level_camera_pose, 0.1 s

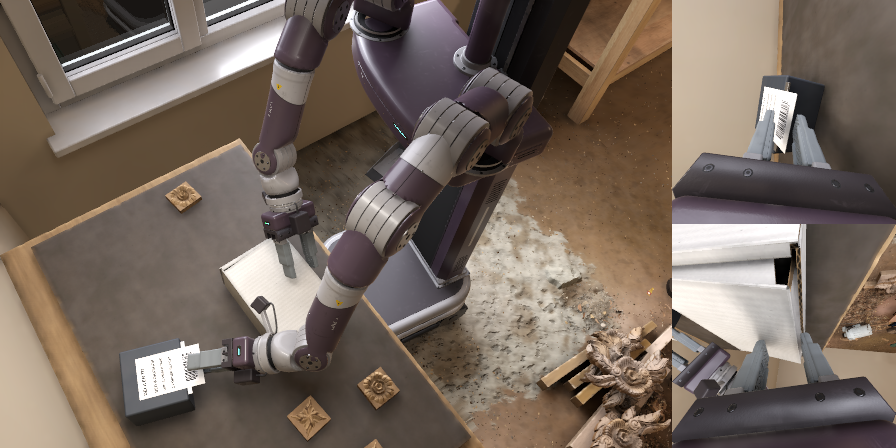R -24 998 518, 23 74 -63, 78 25 58, 44. L -199 1016 325, -91 41 -1, 40 91 13, 26. Base. Camera 1115, 4 85 53, 100 -4 0
R494750379523574437578525558044 L450754331409541499540591513026 B500500500

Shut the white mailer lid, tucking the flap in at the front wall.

R494751379534577446580507560043
